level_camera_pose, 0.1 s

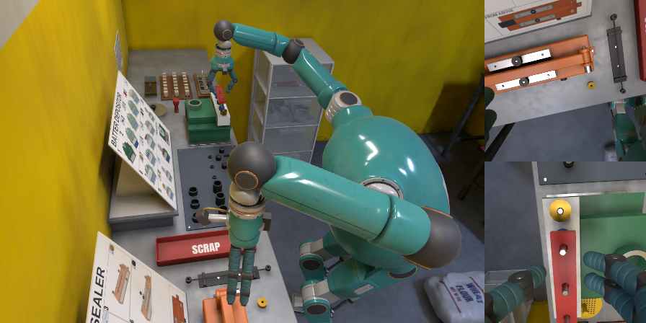R -40 657 1252, -1 100 3, -98 0 -21, 35, tips 0 -27 146, 12 25 146, -12 25 147. L 35 561 392, 0 100 0, 8 0 100, 126, tips 0 75 145, 12 -74 147, -12 -74 147. Base. Camera 862, 4 63 78, 100 -7 0
R490664563499600503402500479035t500500500i500500500m500500500 L509640348500600500508500600126t500500500i500500500m500500500 B500500500

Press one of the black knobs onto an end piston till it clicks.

R491667551500600503402501478035t500501500m500499500
